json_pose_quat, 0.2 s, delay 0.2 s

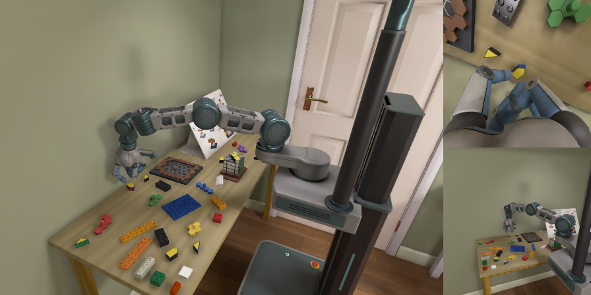R 740 272 66, 19 -8 -98, 37 93 0, 34, tips 0 -26 158, -23 0 97, 0 27 157, 14 0 131. Base. Camera 29 944 701, 35 -81 -47, -91 -42 4
{"arm": {"position": [0.740, 0.272, 0.066], "rotation": [0.102, 0.188, 0.977, -0.019], "gripper": 0.034, "thumb": [0.000, -0.026, 0.158], "index": [-0.023, 0.000, 0.097], "middle": [0.000, 0.027, 0.157], "ring": [0.014, 0.000, 0.131]}, "base": [0.000, 0.000, 0.000]}

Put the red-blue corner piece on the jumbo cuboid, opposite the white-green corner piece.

{"arm": {"position": [0.742, 0.270, 0.035], "index": [-0.023, 0.000, 0.098], "ring": [0.017, 0.000, 0.129]}}
